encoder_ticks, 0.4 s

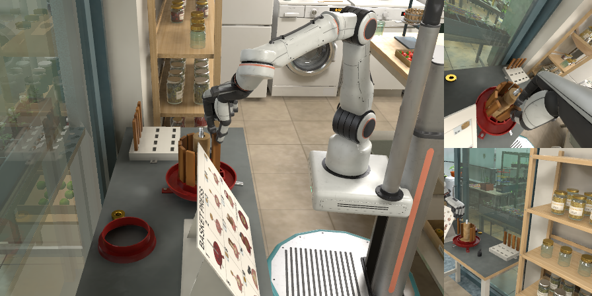R joints -47 8 92 -71 105 70, 505 273 236, 2 -2 -100, 63 -78 3, 0, tips 22 51 176, 23 79 179, 9 65 89, -15 61 80, -31 59 72. Torso joints 390. Base. Camera 388 1469 870, 7 -87 -49, -99 -10 2
1512,2138,3094,1236,3246,2839,0,22,51,176,23,79,179,9,65,89,-15,61,80,-31,59,72,390,0,0,2048

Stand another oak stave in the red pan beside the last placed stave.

1509,2159,3108,1257,3214,2882,0,23,60,174,24,70,175,9,64,89,-15,61,80,-30,59,73,391,0,0,2048
